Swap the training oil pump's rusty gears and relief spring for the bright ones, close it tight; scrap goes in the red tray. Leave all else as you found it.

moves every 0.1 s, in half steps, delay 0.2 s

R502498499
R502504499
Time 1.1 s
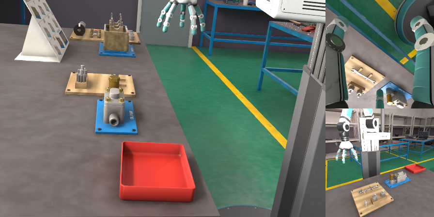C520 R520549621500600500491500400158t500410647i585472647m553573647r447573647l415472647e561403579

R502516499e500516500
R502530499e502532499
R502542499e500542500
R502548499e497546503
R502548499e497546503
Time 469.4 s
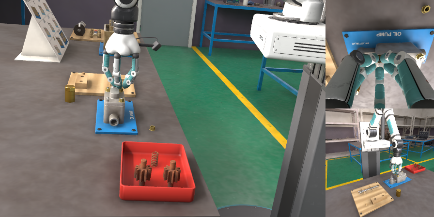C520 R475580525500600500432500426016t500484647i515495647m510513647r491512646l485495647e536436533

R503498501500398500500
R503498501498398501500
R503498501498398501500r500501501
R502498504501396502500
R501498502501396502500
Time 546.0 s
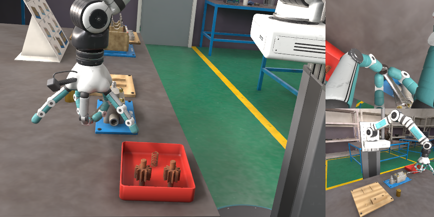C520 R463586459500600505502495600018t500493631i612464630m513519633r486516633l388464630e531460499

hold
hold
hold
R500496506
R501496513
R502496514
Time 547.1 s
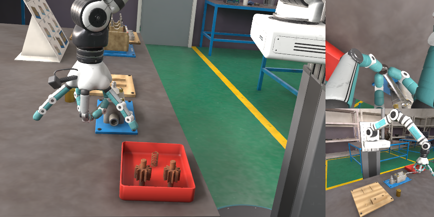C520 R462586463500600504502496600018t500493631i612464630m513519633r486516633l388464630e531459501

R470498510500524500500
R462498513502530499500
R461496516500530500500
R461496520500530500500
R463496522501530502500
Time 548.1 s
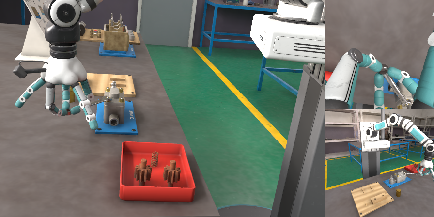C520 R446586469502600504546495589018t500493631i612464630m513519633r486516633l388464630e524469504

hold
hold
hold
R492498512502508499500
R484498519502516499500
R484496524500518500500
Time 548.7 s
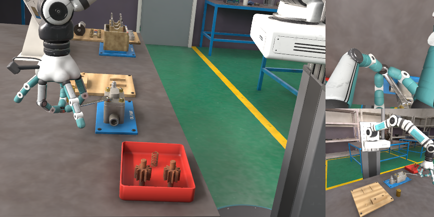C520 R443586472503600503555496583018t500493631i612464630m514519633r487516633l388464630e522472506

R486496523501518502500
R492498516
R497498510500504500500
hold
hold
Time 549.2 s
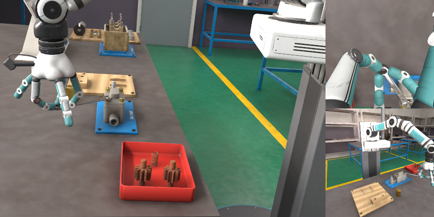C520 R439586476503600504566495575018t500493631i612464630m514519633r486516633l388464630e520475508

R495496513500508500500
R489496522500514500500
R492496518500510500500
hold
R502498506
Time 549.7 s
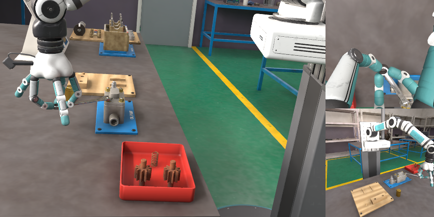C520 R437586477503600503570496571018t500493631i612464630m514519633r487516633l388464630e519476509

hold
R501498508502502499500
R495496515502508499500
R491496521500514500500
R494498518500510500500
hold
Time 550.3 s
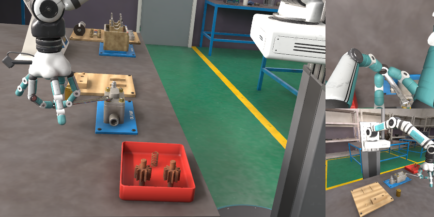C520 R437586478503600503572495569018t500493631i612464630m514519633r487516633l388464630e519476510

hold
hold
R506496500
R508496494500498500500
R506498493
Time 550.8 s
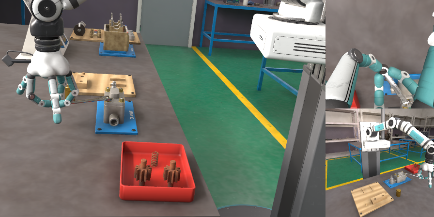C520 R435586480503600503576495565018t500493631i612464630m514519633r487516633l388464630e519477511

R502498495
R495496489
R489496483
R485496480
R487498484
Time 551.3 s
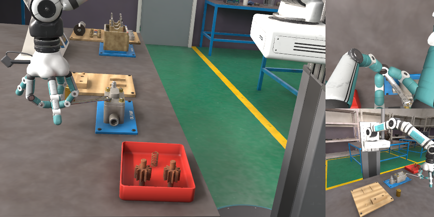C520 R435586478504600503575495565018t500493631i612464630m514519633r487516633l388464630e519478510

R494496492
hold
hold
hold
R503472501500498500500
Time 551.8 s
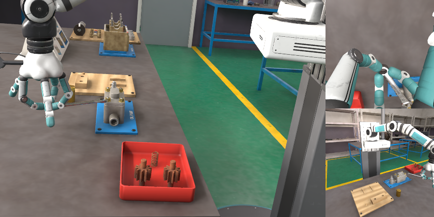C520 R433586474503600503575495565018t500493631i612464630m514519633r487516633l388464630e518484508

R507452497500494500500
R522458485500480500500
R540480471500468500500
R552490464500458500500
R563494463499450498500
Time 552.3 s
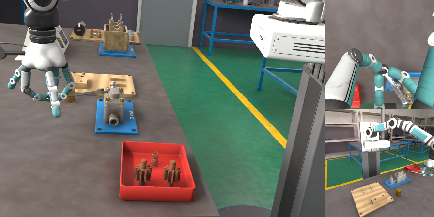C520 R436579472503600503568496573018t500493631i612464630m514519633r487516633l388464630e520477508

R575498467499444498500
R585498470500440500500
R596496476500436500500
R606496485502432499500
R612496499502428499500
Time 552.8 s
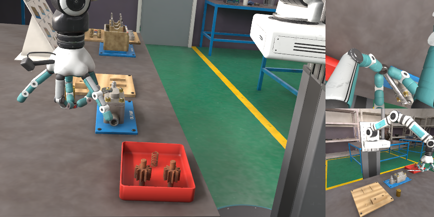C520 R455579462501600504523496597018t500493631i612464630m514519633r487516633l388464630e528462502

R617496512499426498500
R620496529499424498500
R618498545501422497500
R613498560501422497500
R605498571499422498500
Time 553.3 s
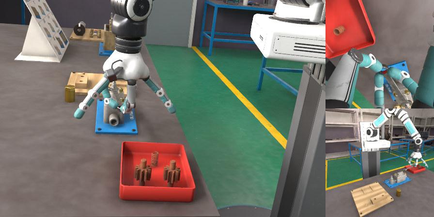C520 R486579465497600504455495589018t500493631i612464630m514519633r487516633l388464630e542443502

R595498584500422500500
R582498594502422499500
R567498600502424499500
R553500604502426499500
R537500601502430499500
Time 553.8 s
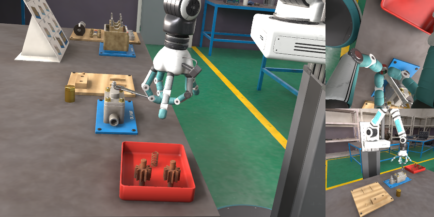C520 R511579486496600501406495535018t500493631i612464630m514519633r487516633l388464630e555428511

R525498598502434499500
R514498592500438500500
R503498587500442500500
R495498578502446499500
R491500567503452501500
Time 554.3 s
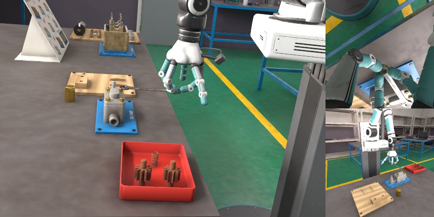C520 R519579512496600498404495474018t500493631i612464630m514519633r487516633l388464630e557422525

R490510554503462501500
R490522539500472500500
R494530522500484500500
R499532509
R503520501
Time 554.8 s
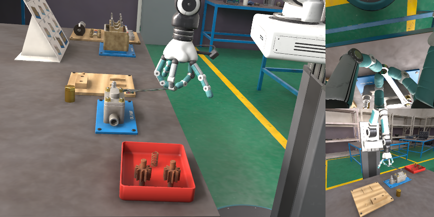C520 R516582527497600497419496441018t500493631i612464630m514519633r487516633l388464630e553423534

hold
R503498501
hold
R501498502
R496498502501496502500
R493498503502494504500
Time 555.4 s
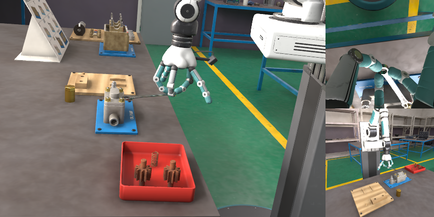C520 R516586527497600498420496440018t500493631i612464630m514519633r487516633l388464630e548426533

R491498499
R493498494
R496498495
hold
hold
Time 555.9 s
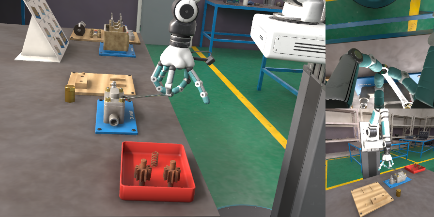C520 R514586527496600498421496438018t500493631i612464630m514519633r487516633l388464630e548427533

R499498498
R495498493
R493498492
R493498494
hold
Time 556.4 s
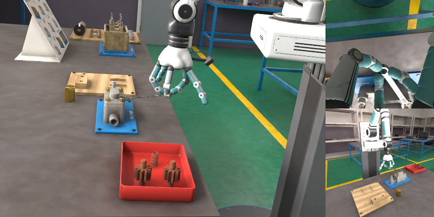C520 R513586526496600498421495438018t500493631i612464630m514519633r487516633l388464630e547427532

hold
R507496484498512501500
R515496468498524501500
R516496461501528502500
R515498462501530502500
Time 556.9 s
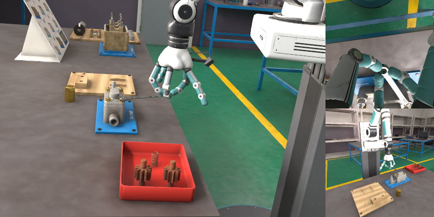C520 R513586524496600498419496441018t500493631i612464630m514519633r487516633l388464630e547427531

R512498461498530501500
R510498461498530501500
R507498460498530501500
R507498458498530501500
R504496457499530503500
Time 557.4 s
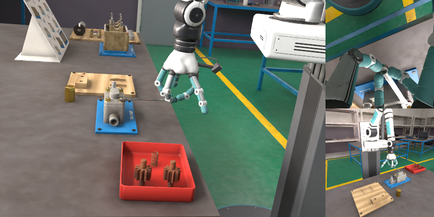C520 R517586512496600500405496468018t500493631i612464630m514519633r486516633l388464630e550427524

R501496461501528502500
R499498477500518500500
R499498492
hold
hold
